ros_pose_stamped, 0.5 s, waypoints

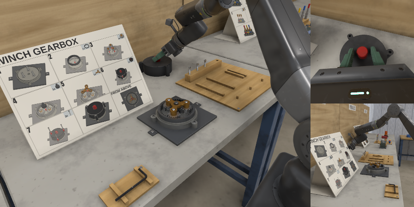R 777 -267 60, 74 24 -63, 30 -95 0, 44. Camera 85 465 464, 59 -59 -55, -73 -68 -6
pose: {position: {x: 0.7772, y: -0.2666, z: 0.0600}, orientation: {x: -0.891, y: -0.138, z: -0.426, w: 0.067}}
gripper: {position: 0.0445}

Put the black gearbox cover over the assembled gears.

pose: {position: {x: 0.7782, y: -0.2672, z: 0.0876}, orientation: {x: -0.892, y: -0.138, z: -0.426, w: 0.068}}
gripper: {position: 0.0000}
